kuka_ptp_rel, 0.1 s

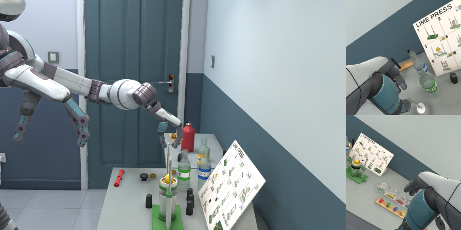R joints -1 65 58 129 79 -97 17, 433 -543 445, 0 0 -100, 100 0 0, 119, tips 21 -14 152, 30 130 154, 6 130 155. L joints 77 41 -64 107 33 -88 71, 751 149 190, 0 0 -100, -97 -25 0, 27, tips 21 -34 153, 30 -82 154, 5 -82 155. Torso joints 510. Base. Camera 658 -1318 702, 7 97 -25, 100 -6 4

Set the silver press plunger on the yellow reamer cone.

L: PTP_REL {A1 -0.01, A2 0.07, A3 -0.09, A4 0.02, A5 -0.01, A6 0.08, A7 0.06}
L: GRIP(26.9)
